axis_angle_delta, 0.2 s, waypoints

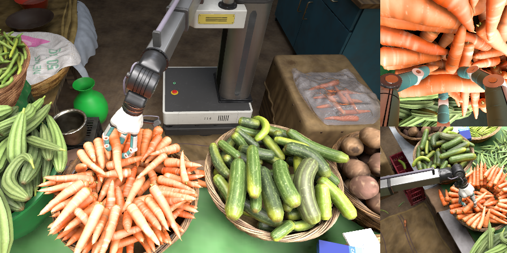R 392 914 298, 40 16 -90, 22 94 26, 45, tips 0 -34 148, 28 18 148, -20 11 151. Camera 217 1471 991, -6 -67 -74, -100 6 3

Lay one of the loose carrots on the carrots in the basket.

position: 0.9 0.0 -1.2; rotation: -0.29 0.75 -0.60 9.8; gripper: 3.0; thumb: 0.0 0.0 0.0; index: -0.3 0.1 -0.1; middle: 0.5 -0.2 -0.2
